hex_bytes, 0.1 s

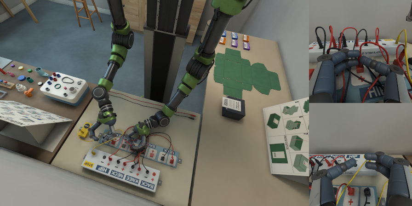R -221 682 194, -22 26 -94, -98 -4 22, 17, tips 0 -18 130, 12 16 131, -12 17 131. L -77 761 186, -45 4 -89, -89 8 46, 0, tips 0 7 126, 12 -10 130, -12 -10 132. Base. Camera 810, 5 85 52, 100 -6 0

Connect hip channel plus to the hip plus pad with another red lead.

800800800800800800DCE80080080080080080080080080081980B80C800800800FFF8008408428007BD8348007BC82D800800800
